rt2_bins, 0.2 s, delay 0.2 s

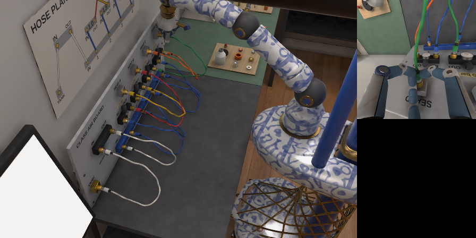R 715 -59 1096, 22 -25 -94, 43 89 -13, 6, tips 0 -10 132, 6 12 133, -9 -5 131. Base. Camera -54 1099 2029, 36 -59 -72, -86 -52 -1

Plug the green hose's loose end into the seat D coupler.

0 128 128 128 128 128 128 255 128 124 132 132 131 134 124 130 133 128 128 128
